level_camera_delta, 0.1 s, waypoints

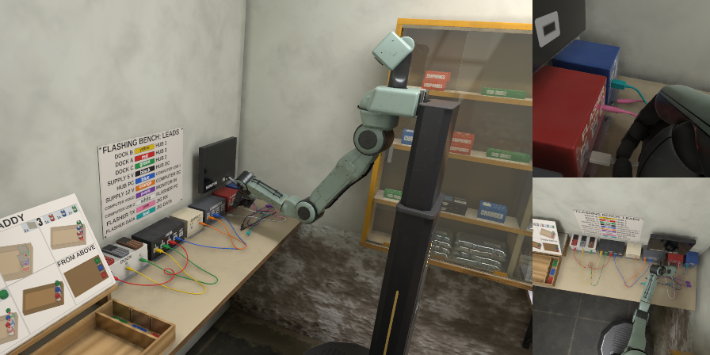R -91 783 1863, -40 89 21, 54 5 84, 0, tips 22 47 128, 25 65 131, 8 53 82, -13 50 72. Base. Camera 817, 2 31 95, 100 -7 0

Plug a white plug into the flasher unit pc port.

R496500502500500500500t500502499i501496497m500500499r500500500 B500500499
